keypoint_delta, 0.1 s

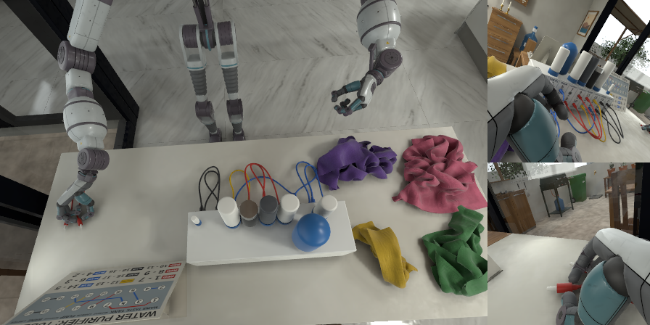R -688 968 224, 13 71 -70, -95 -11 -30, 6, tips 26 40 133, 26 79 135, 9 54 93. L 291 779 598, -89 43 -13, -5 18 98, 12, tips 24 -35 133, 26 -81 135, 8 -55 93. Base. Camera 970, -5 90 43, 100 5 0

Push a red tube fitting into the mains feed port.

R498503500496499498505500501t499504500i500500500m500500500 L499500499500501505500499496t500501500i500500500m500500500 B500500500
